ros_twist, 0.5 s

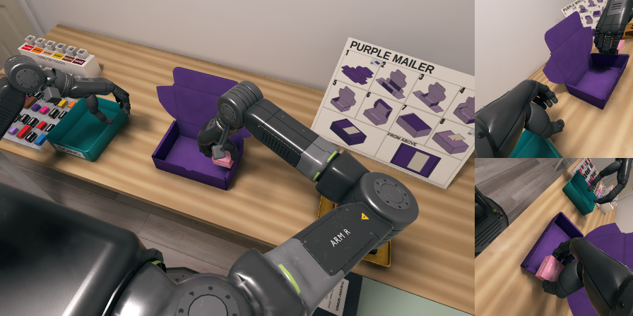R 418 -80 119, 13 -27 -95, 3 96 -27, 46, tips 16 16 124, 21 77 125, 4 77 125, -13 76 121, -28 73 109. L 429 233 143, 0 -28 -96, -86 49 -14, 36, tips 15 -21 124, 21 -72 125, 4 -72 125, -12 -73 122, -28 -75 109. Base. Camera 9 -253 754, 54 18 -83, 33 -94 2

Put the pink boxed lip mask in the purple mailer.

right_twist: {linear: {x: -0.010, y: 0.071, z: -0.129}, angular: {x: -0.01, y: 0.00, z: 0.06}}
right_gripper: {position: 0.031}
right_thumb: {thumb_x: 0.000, thumb_y: 0.000, thumb_z: 0.000}
right_index: {index_x: 0.000, index_y: 0.000, index_z: 0.000}
right_middle: {middle_x: 0.000, middle_y: 0.000, middle_z: 0.000}
right_ring: {ring_x: 0.000, ring_y: 0.000, ring_z: 0.000}
right_little: {little_x: 0.000, little_y: 0.000, little_z: 0.000}
left_twist: {linear: {x: 0.000, y: 0.002, z: -0.001}, angular: {x: 0.00, y: 0.00, z: 0.00}}
left_gripper: {position: 0.036}
left_thumb: {thumb_x: 0.000, thumb_y: 0.000, thumb_z: 0.000}
left_index: {index_x: 0.000, index_y: 0.000, index_z: 0.000}
left_middle: {middle_x: 0.000, middle_y: 0.000, middle_z: 0.000}
left_ring: {ring_x: 0.000, ring_y: 0.000, ring_z: 0.000}
left_little: {little_x: 0.000, little_y: 0.000, little_z: 0.000}
cmd_vel: {linear: {x: 0.000, y: 0.000}, angular: {z: 0.000}}
